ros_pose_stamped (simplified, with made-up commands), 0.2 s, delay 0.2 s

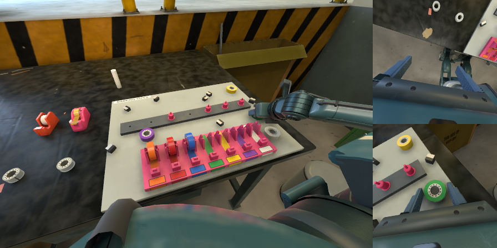R 410 -476 34, 64 -29 -71, -41 -91 0, 60. L 289 336 312, 0 0 -100, 0 -100 0, 110. Base. Head -22 45. Camera 105 -30 414, 66 -26 -70, -37 -93 0
right_pose: {position: {x: 0.4100, y: -0.4757, z: 0.0344}, orientation: {x: 0.904, y: -0.194, z: 0.372, w: 0.083}}
right_gripper: {position: 0.0597}
left_pose: {position: {x: 0.2894, y: 0.3365, z: 0.3122}, orientation: {x: -1.000, y: 0.000, z: 0.000, w: 0.000}}
left_gripper: {position: 0.1100}
base: {forward: 0.0000, left: 0.0000, turn_left: 0.000}
head: {pan: -0.381, tilt: 0.778}

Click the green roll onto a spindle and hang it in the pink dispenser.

right_pose: {position: {x: 0.4098, y: -0.4756, z: 0.0343}, orientation: {x: 0.904, y: -0.195, z: 0.372, w: 0.082}}
right_gripper: {position: 0.0215}
base: {forward: -0.0001, left: -0.0001, turn_left: 0.000}
